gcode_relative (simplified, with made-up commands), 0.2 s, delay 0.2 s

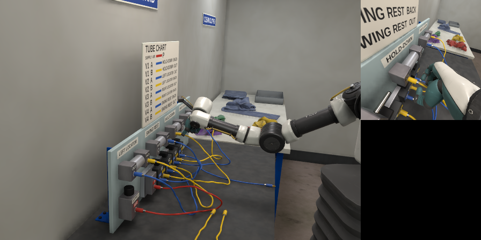R 603 -566 1046, 45 -11 -89, -24 -97 0, 10, tips 17 29 107, 18 65 108, 7 44 74, -10 41 66, -22 39 59. Base. Camera 603 869 1510, 1 -96 -26, -100 -2 3

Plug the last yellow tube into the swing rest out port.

G91 G1 X-29.2 Y34.2 Z-5.2 A1.6 B-0.9 C-11.0 S10.8
